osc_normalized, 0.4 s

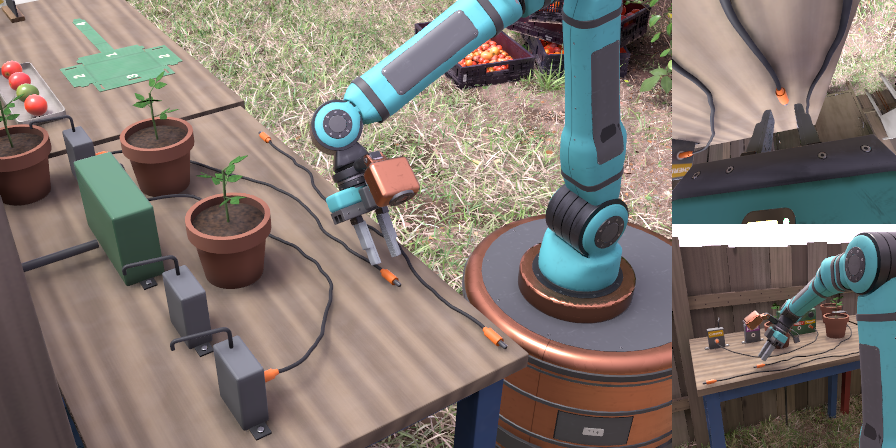R 678 37 848, 5 63 -77, -100 10 1, 30. Camera 1392 873 1661, -49 -66 -57, -79 61 -2

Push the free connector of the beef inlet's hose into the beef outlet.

[-0.003, 0.014, -0.015, -0.003, 0.006, 0.009, 0.46]
